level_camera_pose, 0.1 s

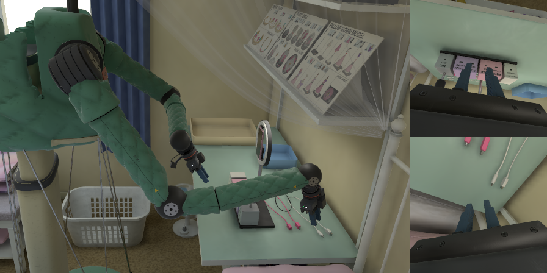R 466 840 1181, 29 95 6, 61 -24 76, 23. L 44 815 1419, 55 83 0, 0 0 100, 30. Base. Camera 959, 2 40 92, 100 -5 0
R617710545529595506561476576023 L511704605555583500500500600030 B500500500

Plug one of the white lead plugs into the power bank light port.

R626716553525597507577476559023
